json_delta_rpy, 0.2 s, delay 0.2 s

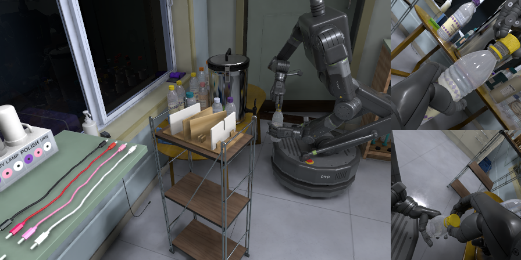R 264 70 561, 0 0 -100, 26 97 0, 23, tips 16 28 124, 24 66 125, 6 67 125, -10 42 56, -22 42 51. L 287 41 421, 55 -84 -1, -84 -55 -4, 28, tips 17 -18 124, 24 -72 128, 4 -52 117, -13 -56 119, -28 -88 110. Base. Camera 534 1560 1278, 13 -85 -51, -99 -12 -6

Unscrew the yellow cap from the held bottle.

{"right": {"position": {"x": 17.6, "y": -6.6, "z": 14.1}, "rotation": {"roll": -0.9, "pitch": -3.8, "yaw": -0.5}, "grip": 0.09, "thumb": {"thumb_x": -0.9, "thumb_y": -0.2, "thumb_z": 0.1}, "index": {"index_x": 0.2, "index_y": -1.5, "index_z": -0.8}, "middle": {"middle_x": -0.4, "middle_y": 1.0, "middle_z": 1.0}, "ring": {"ring_x": 0.3, "ring_y": 1.2, "ring_z": -0.3}}, "left": {"position": {"x": 1.4, "y": -1.2, "z": -1.7}, "rotation": {"roll": -0.1, "pitch": 0.5, "yaw": -1.0}, "grip": 0.14}}
